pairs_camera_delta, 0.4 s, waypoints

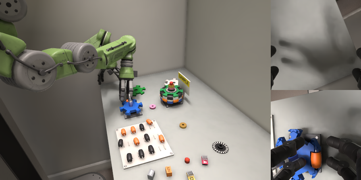R -49 39 847, -5 100 8, -18 -9 98, 32, tips 18 -24 147, 18 24 147, -18 24 146, -18 -24 146. L -137 -49 1020, 10 86 51, -96 -5 29, 123, tips 18 70 147, 18 -69 147, -18 -69 147, -18 69 147. Base. Camera 513, -10 -85 -51

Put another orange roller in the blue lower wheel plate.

R: position x=+15 y=-51 z=-29 rotation rx=+2.4 ry=-12.0 rz=-5.5 grip=+1 thumb thumb_x=+0 thumb_y=+0 thumb_z=+0 index index_x=+0 index_y=+1 index_z=+0 middle middle_x=+0 middle_y=+0 middle_z=+0 ring ring_x=+0 ring_y=+0 ring_z=+0 | L: position x=+0 y=+0 z=+0 grip=-1 thumb thumb_x=+0 thumb_y=+0 thumb_z=+0 index index_x=+0 index_y=+0 index_z=+0 middle middle_x=+0 middle_y=+0 middle_z=+0 ring ring_x=+0 ring_y=+0 ring_z=+0 | base forward=+0 left=+0 turn_left=+0.0
